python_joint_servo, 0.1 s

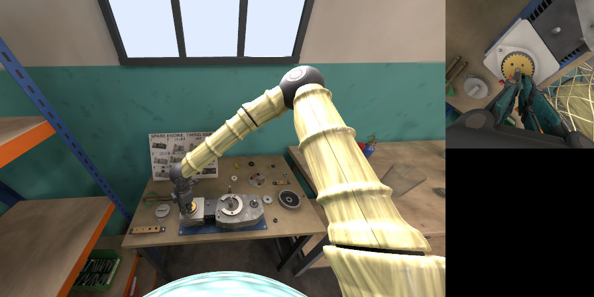R joints 114 7 54 117 -78 -47 -24, 526 139 928, -3 7 -100, -85 -53 -1, 7. Torso joints 715. Camera 137 -7 1577, 79 -6 -61, -7 -100 0
arm.servo_j([1.986, 0.124, 0.944, 2.038, -1.368, -0.829, -0.425])
arm.gripper.move(0.007)
torso.move(0.715)

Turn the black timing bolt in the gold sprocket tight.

arm.servo_j([1.992, 0.120, 0.937, 2.034, -1.356, -0.817, -0.351])
arm.gripper.move(0.000)
